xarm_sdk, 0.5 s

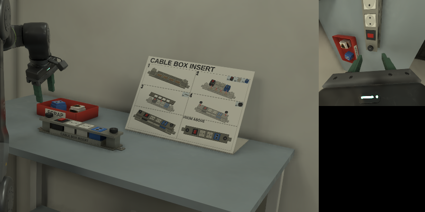R 270 445 998, 18 38 -91, -66 -63 -40, 58. Base. Camera 30 -1039 1352, 40 89 -24, 92 -39 8
arm.set_servo_cartesian([269.6, 444.9, 998.0, -156.4, 8.0, -42.9])
arm.set_gripper_position(450)
base.move(0.0, 0.0, 0.0)

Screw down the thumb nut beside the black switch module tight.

arm.set_servo_cartesian([252.2, 410.3, 1046.1, -137.7, 13.3, -39.4])
base.move(-0.2, 0.0, 0.0)
